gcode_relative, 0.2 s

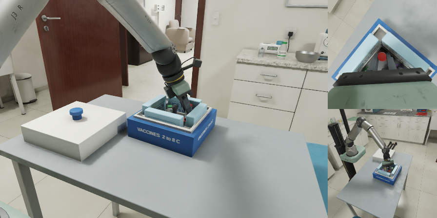R 654 -175 880, 27 -33 -90, -76 -65 0, 23. Camera -23 -378 1190, 84 37 -40, 41 -91 3

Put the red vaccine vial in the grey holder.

G91 G1 X-0.6 Y1.0 Z-9.6 A0.0 B0.0 C0.5 S0.3
